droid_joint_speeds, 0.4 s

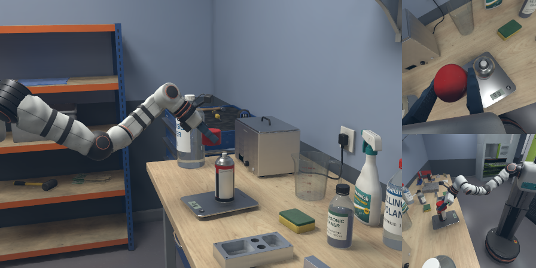R joints 41 34 74 -1 -83 -142, 537 -538 219, 41 -57 -71, -81 -59 0, 61. Torso joints 871. Camera -663 -1186 577, 84 49 -24, 50 -87 -2

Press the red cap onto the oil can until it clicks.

[-0.10, 0.25, -0.02, 0.26, 0.10, -0.02, 0.40, 0.000]
